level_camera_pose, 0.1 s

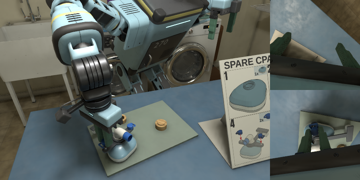R -99 402 368, 1 100 0, -77 1 64, 18. L 315 239 734, 0 100 0, 79 0 61, 110. Camera 495, -2 55 83, 100 4 0
R475601342501600500423501564018 L579560433500600500579500561110

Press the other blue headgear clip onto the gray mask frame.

R475604341501600500424501565000
